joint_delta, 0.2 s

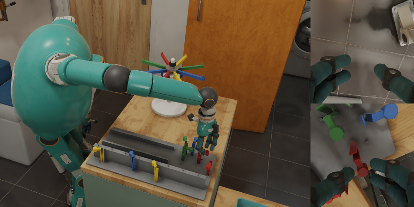R joints 114 82 -122 65 -59 68 138, 534 -545 992, 13 -2 -99, 79 61 9, 20, tips 0 -19 145, 12 18 146, -12 18 146. L joints 17 39 -89 57 -148 18 -48, 66 331 372, -7 -6 -100, -36 -93 9, 30, tips 0 24 146, 12 -23 147, -12 -23 147. Torso joints 469. Base. Camera 132 -1375 1829, 19 79 -58, 98 -20 5

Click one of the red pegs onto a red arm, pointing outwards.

R490498501502501489500491t500505500i500496500m500496500 L500500501500499500500501t500500500i500500500m500500500
